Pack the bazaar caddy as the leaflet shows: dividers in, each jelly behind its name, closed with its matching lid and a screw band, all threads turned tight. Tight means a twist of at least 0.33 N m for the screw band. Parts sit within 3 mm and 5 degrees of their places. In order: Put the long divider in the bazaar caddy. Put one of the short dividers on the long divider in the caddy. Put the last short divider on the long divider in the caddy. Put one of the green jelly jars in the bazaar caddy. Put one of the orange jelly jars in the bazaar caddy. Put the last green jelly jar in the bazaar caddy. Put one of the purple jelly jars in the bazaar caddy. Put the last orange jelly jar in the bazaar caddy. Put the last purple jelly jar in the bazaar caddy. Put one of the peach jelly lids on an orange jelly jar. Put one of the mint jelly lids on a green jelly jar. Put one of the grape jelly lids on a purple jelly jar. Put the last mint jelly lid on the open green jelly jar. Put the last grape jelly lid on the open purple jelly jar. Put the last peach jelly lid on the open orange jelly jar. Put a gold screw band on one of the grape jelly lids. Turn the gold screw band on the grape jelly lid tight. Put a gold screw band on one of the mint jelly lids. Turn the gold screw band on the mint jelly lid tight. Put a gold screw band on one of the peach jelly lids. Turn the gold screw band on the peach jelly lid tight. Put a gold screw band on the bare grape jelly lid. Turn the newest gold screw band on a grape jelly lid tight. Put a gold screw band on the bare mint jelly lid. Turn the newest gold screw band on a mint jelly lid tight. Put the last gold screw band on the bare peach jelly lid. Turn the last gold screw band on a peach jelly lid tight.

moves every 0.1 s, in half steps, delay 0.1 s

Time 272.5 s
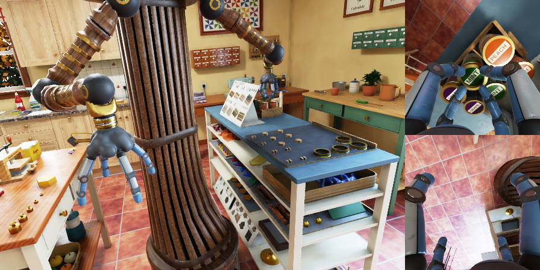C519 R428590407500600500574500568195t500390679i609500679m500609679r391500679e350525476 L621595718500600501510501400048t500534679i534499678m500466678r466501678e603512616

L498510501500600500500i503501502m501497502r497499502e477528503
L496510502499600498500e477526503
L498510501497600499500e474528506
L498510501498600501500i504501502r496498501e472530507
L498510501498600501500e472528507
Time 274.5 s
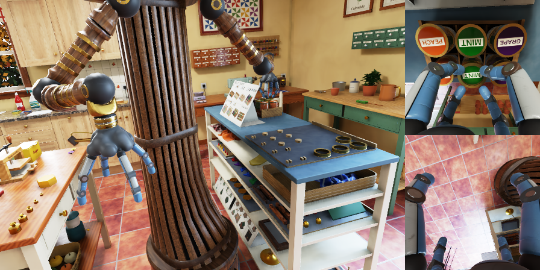C519 R428589407500600500574500568195t500390679i609500679m500609679r391500679e350525476 L621593718500600500410500544050t500535679i536500680m500465680r465500679e586529620

L500498500500400500500
L497498499498398501500
L496498500499398503500e530470492
L496498502501400502500
L500498500500400500500
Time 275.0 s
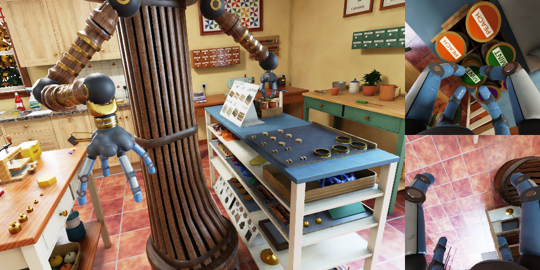C519 R428589407500600500574500568195t500390679i609500679m500609679r391500679e351525476 L621593718500600500414500450049t500535679i535500679m500465679r465500679e594522618

L497498499500398500500e527472496
L498498501500400500500
L498498501500400500500
L496498500500398500500e525470497
L496496500500400500500
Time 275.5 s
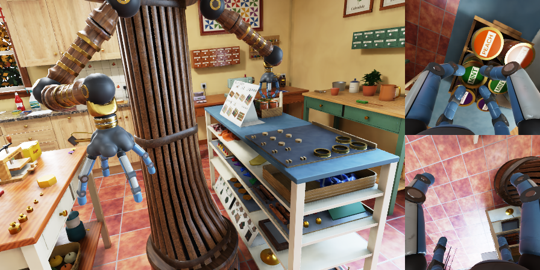C519 R428589407500600500574500568195t500390679i609500679m500609679r391500679e351525476 L622593718500600500493500400050t500535679i535500679m500465679r465500679e601515616

L496498502500402500500
L498498501500404500500
L498498501500404500500e521470501
L497498499500404500500
L497498499500404500500
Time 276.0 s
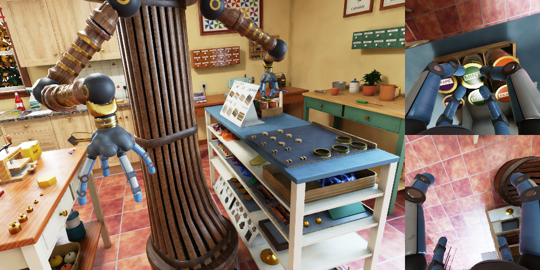C519 R428589407500600500574500568195t500390679i609500679m500609679r391500679e350525476 L622593718501600500577499436050t500535679i535500679m500465679r465500679e606507616

L497496499500404500500e515472504
L496496502499404503500
L498498501501404502500
L497500499500404500500e514474502
L497496499500404500500
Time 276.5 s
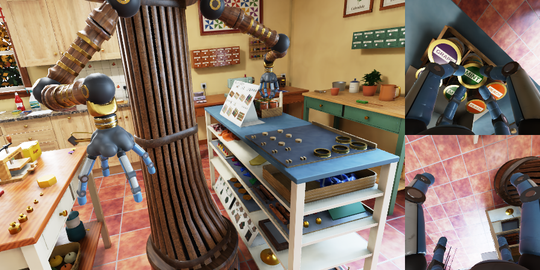C519 R428589407500600500574500568195t500390679i609500679m500609679r391500679e350525476 L622593718500600500597500524050t500535679i535500679m500465679r465500679e610500617

L496496500500426500500
L496498500500466500500
hold
L498498501
hold
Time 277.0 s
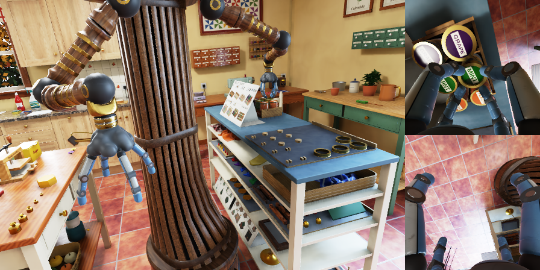C519 R428589407500600500574500568195t500390679i609500679m500609679r391500679e350525476 L622593718500600500578500563050t500535679i535500679m500465679r465500679e612496618

L496506502500500500500
L496518500
L496520500500522500500e485530496
L497510499500562500500e478546491
L497510499500590500500r500499500e478544491
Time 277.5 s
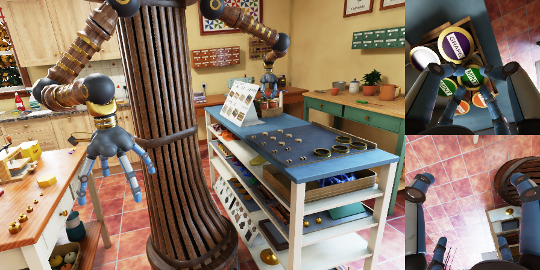C519 R428589407500600500574500568195t500390679i609500679m500609679r391500679e350525476 L622595718500600500585500552050t500535679i534499679m500465679r465501679e611498618

L497510499500598500500e481534494
L497510499500600500500e482532495
L498510501499600498500e481532498
L496510500499598498500r500498500e479532499
L496510500500598500500r500498501e479530499
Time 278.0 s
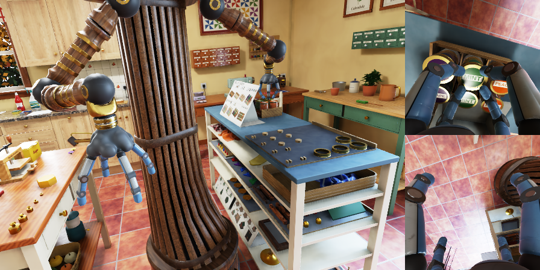C519 R428590407500600500574500568195t500390679i609500679m500609679r391500679e350525476 L622595718500600500593500463050t500535679i534500679m500465679r465501678e606508617

L498510501500598500500r500497501e479530502
L498510501498600501500i501501501e477530503
L496510500498600501500e478530504
L496510502499600498500r499497501
L496510502499602498500
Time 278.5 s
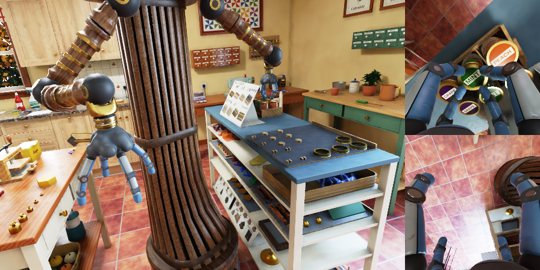C519 R428589407500600500574500568195t500390679i609500679m500609679r391500679e350525476 L622595718500600501524501403049t500535679i534500679m500465679r466501679e600515617

L498510501498602501500
L498510501498602501500e474526506
L496510500500604500500r499497501e474526506
L496510502500604500500e471528505
L498510501500604500500r498497501e470526508
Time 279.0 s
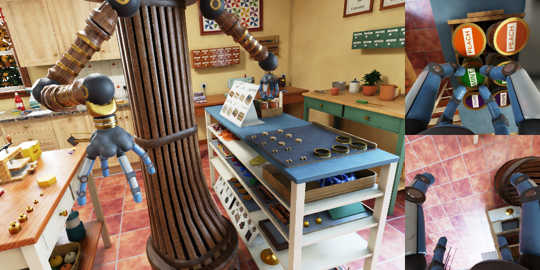C519 R427589407500600500574500568195t500390679i609500679m500609679r391500679e350525476 L621596718500600500433500426050t500535679i535500679m500465679r466500679e593523618

L498510501500604500500e470526508
L496510502500604500500e470524511
L496510502500604500500r498498501e470524511
L498510501500596500500i502501501e473520509
L498500501500560500500r497499501e488510503
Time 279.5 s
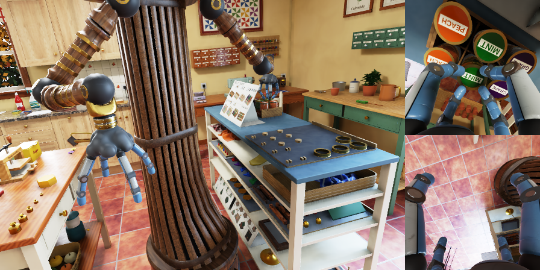C519 R427589407500600500574500568195t500390679i609500679m500609679r391500679e351525476 L621596718500600500401500514050t500535679i535499679m500465679r466498679e586529620

L498492501
L500492500i501501500r498500500
Li499500500r501502500
Li499500499r501502499
hold
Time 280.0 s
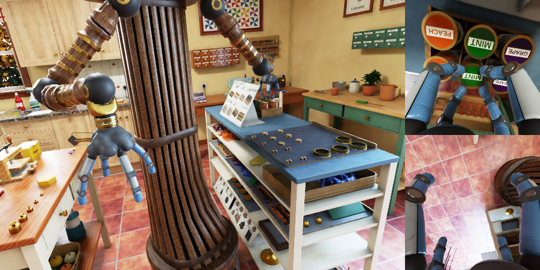C519 R428589407500600500574500568195t500390679i609500679m500609679r391500679e350525476 L622595718500600500405500531050t500535679i536501679m500465679r464499679e585530621

Lt500502500i502499500m500497501r498501500
L496498502t500508500i508499500m500492500r492500500
Lt500510500i509500500m500490500r491500500
Li507500500
hold
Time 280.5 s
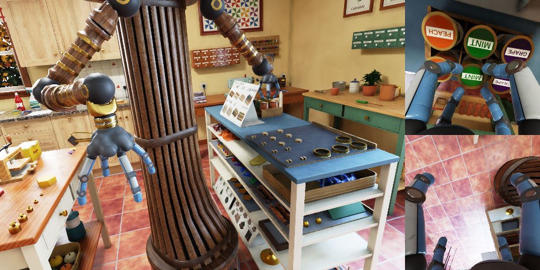C519 R428589407500600500574500568195t500390679i609500679m500609679r391500679e350525476 L621595718500600500405500531066t500543679i542500679m500458679r458500679e585530621

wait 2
L498500501
L498504501
L496508500
L496510500e504498498
hold
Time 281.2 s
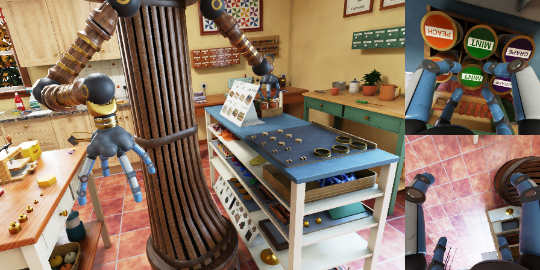C519 R428589407500600500574500568195t500390679i609500679m500609679r391500679e350525476 L621596718500600500405500531070t500545679i544500679m500455679r456500679e584530621

hold
hold
Lt500494500i495500500m500505500r505500500
hold
Lt500494500i495500500m500505500r505500500
Lt500499500i499500500m500501500r501500500
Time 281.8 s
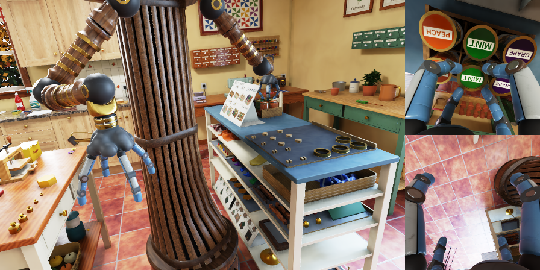C519 R428589407500600500574500568195t500390679i609500679m500609679r391500679e350525476 L621597718500600500405500531063t500541679i541500679m500458679r459500679e585530621

L498500501t500495498i492500497m500507497r507500497
Lm500507497
Lt500494498i491500497m500508498r508500498
Lt500495499i492500498m500508498r508500498
L496506502500502500500i491500497m500509497r509500497
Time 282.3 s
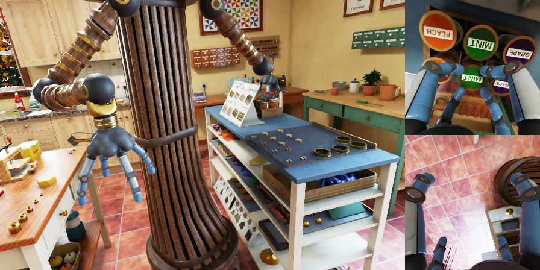C519 R428589407500600500574500568195t500390679i609500679m500609679r391500679e350525476 L621597718500600500405500531053t500535677i538501678m500462678r462500678e585530621

L496514500500506500500t500496498i489499496m500509496r510500496
L496524500500518500500t500495498i488500496m500510496r511500496
L496532500500536500500t500494498i487500496m500511496r512499496
L496536500498546501500t500494498
L496536497498550501500i487500496
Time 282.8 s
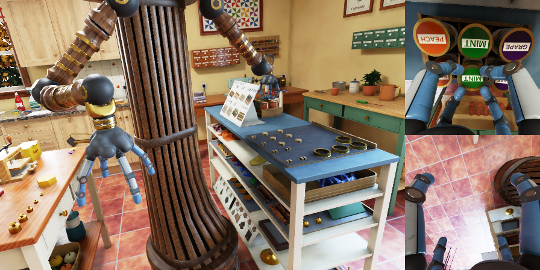C519 R427590406500600501574500568195t500390679i609500679m500609679r391500679e351525476 L621597718500600501413500549053t500535678i538500678m499462678r462501678e584530621

L496536497498542501500
L496536497498526501500
L497536499498510501500
L496536502498494501500
L497530504496490502500
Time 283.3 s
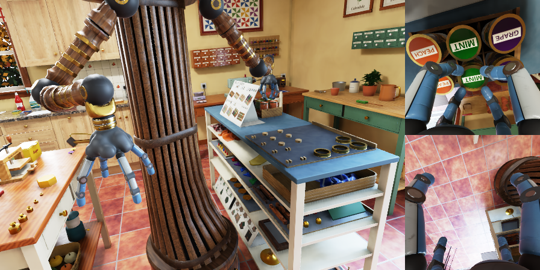C519 R427590406500600500574500568195t500390679i609500679m500609679r391500679e351525476 L621597717501600501426499567053t500535678i537499677m497462678r461502678e581532622

L497520504496494502500
L496516502498496501500
hold
L496516500
Lt500495498i488499496r511499496
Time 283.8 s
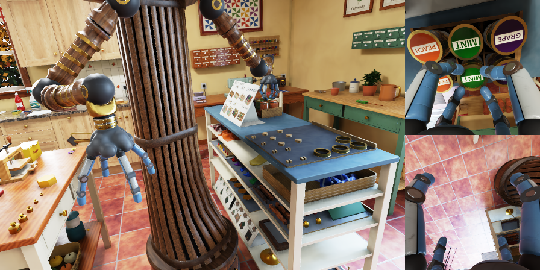C519 R427589407500600500574500568195t500390679i609500679m500609679r391500679e350525476 L622597718500600500422500563053t500535678i538501678m500462678r462501678e582532622

hold
L496514500t500497498i491500497m500508497r509499497
L496512502t500503500i498500499m500501499r502499499
L496508502t500509501i506500501m500494501r494499501
L496504502t500512501i509499501m500491501r491499501
L496496502t500511502i510499502m500490502r490499502
L498486501t500505501i506500501m500493501r492500501
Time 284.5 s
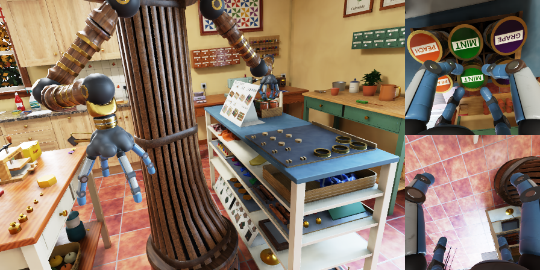C519 R428589407500600500574500568195t500390679i609500679m500609679r391500679e350525476 L621597718500600500422500563064t500543678i542500678m500459678r459500678e582532622

L497478499t500501500i502500500m500498500r498500500
L497474499
L497478499
hold
L496498502
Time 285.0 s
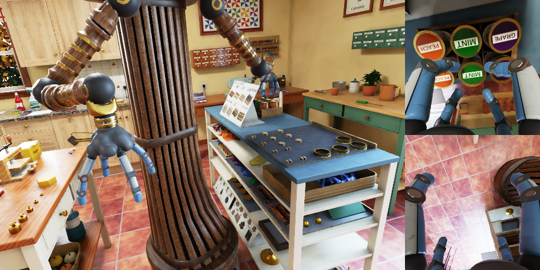C519 R428589407500600500574500568195t500390679i609500679m500609679r391500679e350525476 L621592718500600500422500563074t500547679i547500679m500453679r453500679e582531622

hold
hold
L500488496t500502500i502500500m500498500r498500500e508496494
L500478487
L503474461
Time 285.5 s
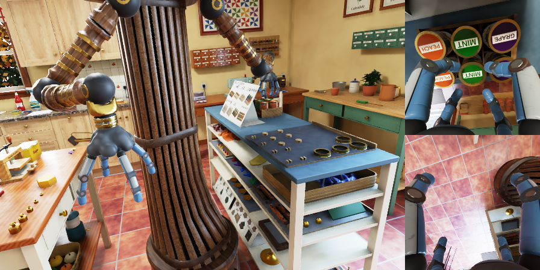C519 R428589407500600500574500568195t500390679i609500679m500609679r391500679e350525476 L621591718500600500422500563075t500547679i547500679m500453679r452500679e583531622

L507478432500498500500
L511488405500496500500
L513500387498494501500
L515508377498494501500e469538415
L516510374498494501500e464536417
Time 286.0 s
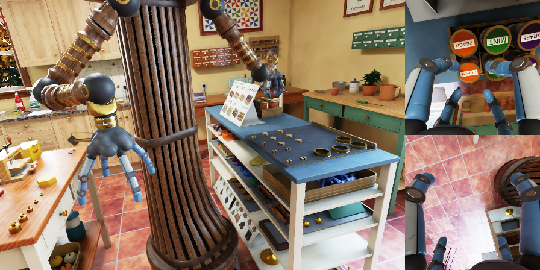C519 R428589407500600500574500568195t500390679i609500679m500609679r391500679e350525476 L624587697500600501421500561078t500549679i549500679m500451679r451500679e579539606

L516510374e457534425
L515510377496496500500e453530432
L515508377496494500500e452526439
L515510377496494502500e449524445
L517510376498494501500e448522452
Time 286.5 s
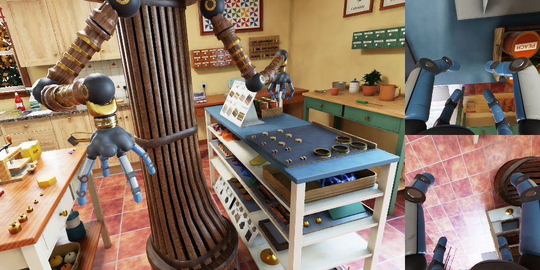C519 R428589407500600500574500568195t500390679i609500679m500609679r391500679e350525476 L629589662500600501417500556078t500549679i549500679m500451679r451500679e566548585

L517510376e450518458
L517510376496496500500
L517510376496494500500
L517510376496494502500
L517510376496496502500
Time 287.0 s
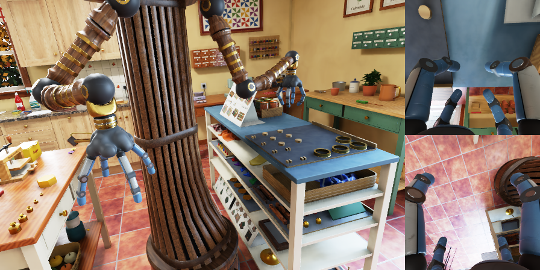C519 R428589407500600500574500568195t500390679i609500679m500609679r391500679e350525476 L634592628501600501415500552078t500549679i549500679m500451679r451500679e551554574

L517510376496496502500
L517510376497494499500e480500468
L517510376497494499500
L516508374498496501500
L517508376498496501500
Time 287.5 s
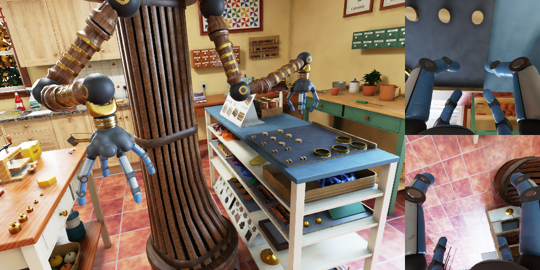C519 R427589407500600500574500568195t500390679i609500679m500609679r391500679e350525476 L639594593501600501412500547078t500549679i549500679m500451679r451500679e543555566

L518508378498494501500
L519508379
L518508378497496499500e508482443
L518508378497494499500
L518508378497494499500
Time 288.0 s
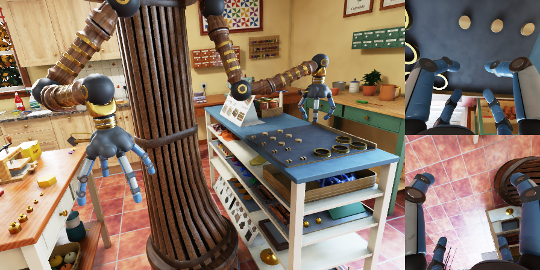C519 R427589407500600500574500568195t500390679i609500679m500609679r391500679e350525476 L644597558500600501410499543078t500549679i549500679m500451679r451500679e543551554

L516508378
L517508380499496498500
L517508385499494498500
L516512392
L512522416497498499500e515470457
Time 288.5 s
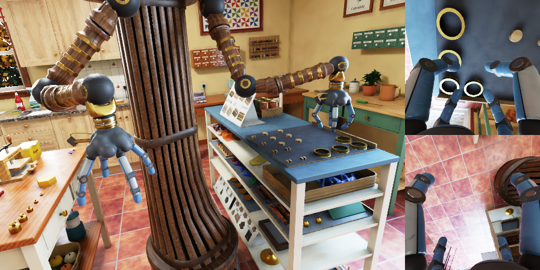C519 R427590407500600500574500568195t500390679i609500679m500609679r391500679e350525476 L649600524500600501408500538078t500549679i549500679m500451679r451500679e547544539

L508528443497496499500
L505526473499498498500
L502520495
L500510504
hold
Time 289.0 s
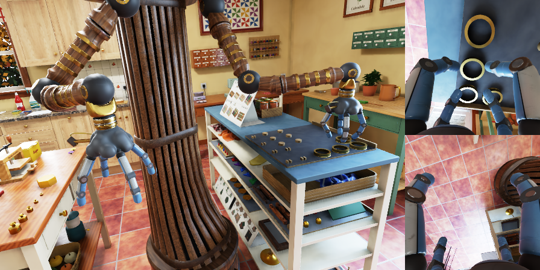C519 R427590407500600500574500568195t500390679i609500679m500609679r391500679e350525477 L651606509500600501407500536078t500549679i549500679m500451679r451500679e549539532

L499500503
hold
hold
hold
L503500505
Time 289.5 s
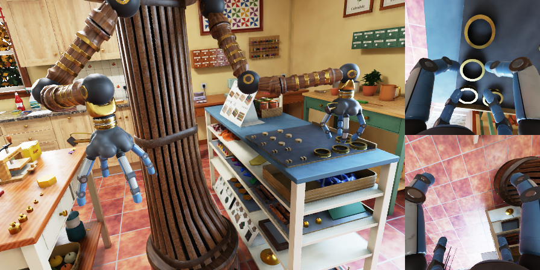C519 R427590407500600500574500568195t500390679i609500679m500609679r391500679e350525476 L651607509500600500407500537078t500549679i549500679m500451679r451500679e549540533

hold
hold
hold
L502514504
L502532504
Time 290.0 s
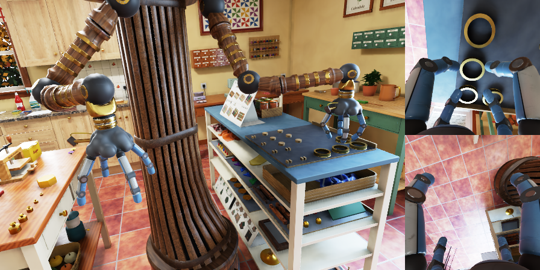C519 R427589407500600500574500568195t500390679i609500679m500609679r391500679e350525477 L651607509500600500407500536078t500549679i549500679m500451679r451500679e549540533

L500550504
L502558504
L502548504
L499528503
L499510503
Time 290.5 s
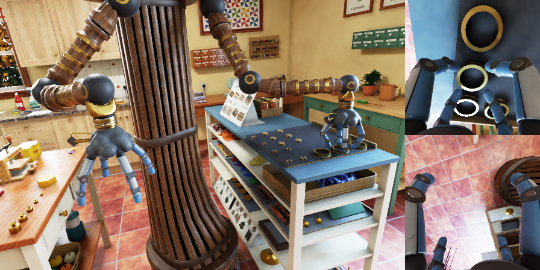C519 R427589407500600500574500568195t500390679i609500679m500609679r391500679e350525477 L652619510500600500407500536078t500549679i549500679m500451679r451500679e551540535

L499502503
hold
hold
Lt500498500i497500500m500502500r503500500
Lt500495500i495500500m500505500r505500500
Li495500500r505500500
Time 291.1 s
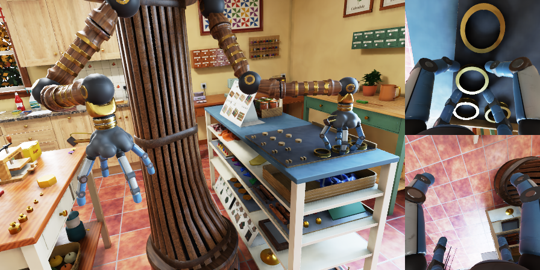C519 R427590407500600500574500568195t500390679i609500679m500609679r391500679e350525477 L651621510500600500407500536077t500549679i549500679m500451679r451500679e551541535

Lt500496500i495500500m500505500r505500500
Lt500499500i499500500m500501500r501500500
Lt500497499i495500498m500505498r505500498
Lt500494498i491500497m500509497r509500497
Lt500492497i488500496m500511496r512500496
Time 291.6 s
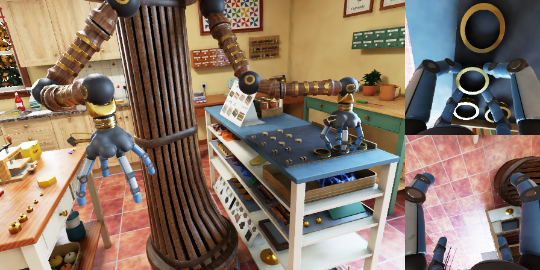C519 R427590407500600500574500568195t500390679i609500679m500609679r391500679e350525477 L651621510500600500407500536068t500544679i544500679m500456678r456500679e551541535

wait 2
L499484503
L499466507
L496450524500496500500
L494444547500490500500
L490452579499484503500e486512513
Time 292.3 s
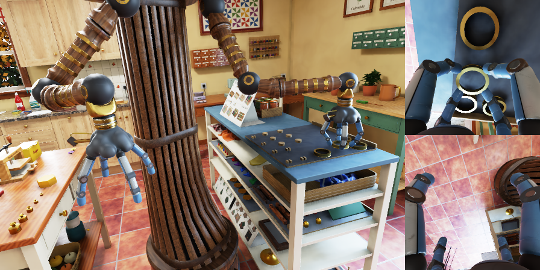C519 R427590407500600500574500568195t500390679i609500679m500609679r391500679e350525477 L651614512501600500406501535066t500543678i543500678m500457678r457500678e549541536

L487466605499478503500e485518523
L486474621501474502500e485522534
L483480629501474502500e487522537
L483482629501474502500
L482482627501472502500
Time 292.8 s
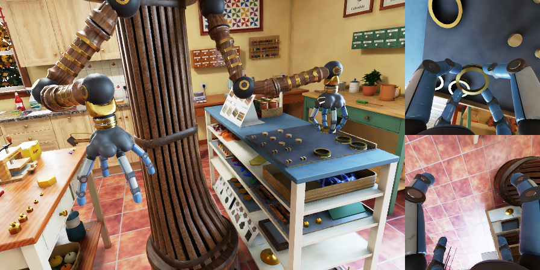C519 R427589407500600500574500568195t500390679i609500679m500609679r391500679e350525476 L648604539501600500401501516066t500543678i543500678m500457678r457500678e544547544

L482480627501472502500
L483480629501474502500
L483482629501474502500
L483482629501474502500e513504522
L484480626500474500500e520500517
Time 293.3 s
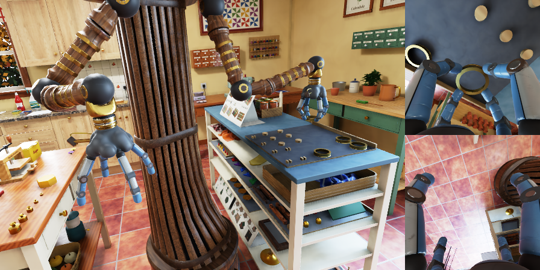C519 R427590407500600500574500568195t500390679i609500679m500609679r391500679e350525476 L643599574500600500401500490066t500543678i543500678m500457678r457500678e543552555

L483480624500474500500e524498517
L484480626503472501500
L484480626503472501500
L483480624502474499500
L482480627502474499500
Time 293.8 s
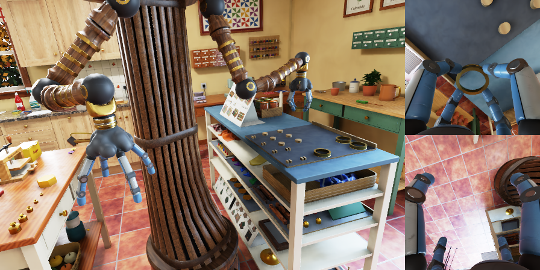C519 R427589407500600500574500568195t500390679i609500679m500609679r391500679e350525476 L638593608500600499406500465066t500543678i543500678m500457678r457500678e551551560

L482480627503474501500
L484480626503474501500
L483480624502474499500e564474535
L483482624502474499500e566472539
L484480626502474499500
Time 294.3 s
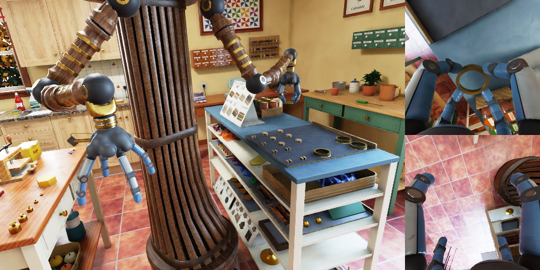C519 R427589407500600500574500568195t500390679i609500679m500609679r391500679e350525476 L633588643500600499418499442066t500543678i543500678m500457678r457500678e567546570

L484480626503474501500
L483480624504474500500
L483480624504474498500
L484482622502474499500
L484486613502476499500
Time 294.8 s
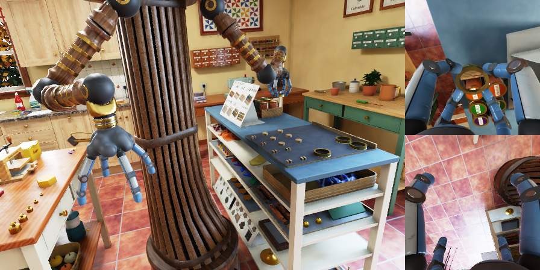C519 R428589407500600500574500568195t500390679i609500679m500609679r391500679e350525476 L629583677500600499435499424066t500543678i543500678m500457678r457500678e585536588

L488500588504482498500
L492512562504488500500
L497518530504494500500e505492515
L500516509
L500510500
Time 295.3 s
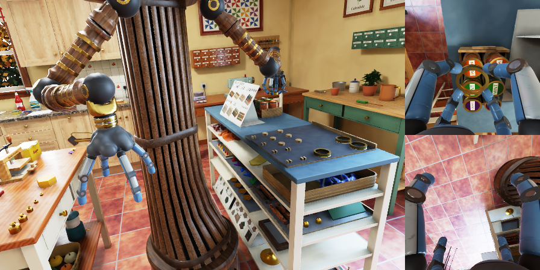C519 R428589407500600500574500568195t500390679i609500679m500609679r391500679e350525476 L626584699499600499448499415066t500543678i543500678m500457678r457500678e591529603

L497502499502500499500
hold
hold
hold
hold
